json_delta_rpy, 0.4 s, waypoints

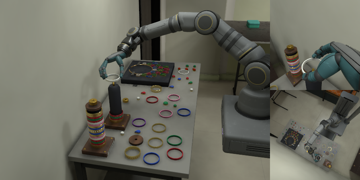R 610 27 230, -22 71 -67, 92 38 10, 51, tips 13 8 105, 18 67 105, 3 75 106. Base. Camera 262 980 709, 23 -85 -48, -97 -24 -4

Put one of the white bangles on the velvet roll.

{"arm": {"position": {"x": -0.8, "y": 0.9, "z": -57.6}, "grip": 0.44, "thumb": {"thumb_x": -0.6, "thumb_y": 5.8, "thumb_z": -0.1}, "index": {"index_x": 0.1, "index_y": 0.6, "index_z": 0.0}, "middle": {"middle_x": 0.3, "middle_y": -5.3, "middle_z": -0.3}}, "base": {"forward": 0.1, "left": 0.0, "turn_left": 0.0}}
